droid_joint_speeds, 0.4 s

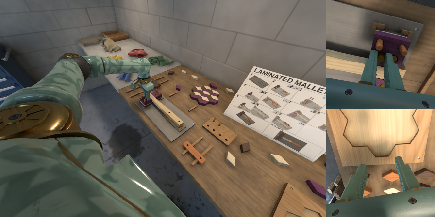R joints 117 84 -120 118 -122 97 -86, 372 -416 147, 0 0 -100, 100 0 0, 48. L joints 85 69 -96 77 115 -85 24, 473 506 67, 1 -2 -100, 16 99 -1, 13. Torso joints 355. Base. Camera 120 54 553, 52 46 -72, 67 -75 0

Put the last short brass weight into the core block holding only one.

[0.00, 0.00, 0.00, 0.00, 0.00, 0.00, 0.00, 0.56, -0.01, 0.01, 0.00, 0.03, -0.03, 0.03, 0.01, 1.00, 0.000, 0.000, 0.000, 0.000]
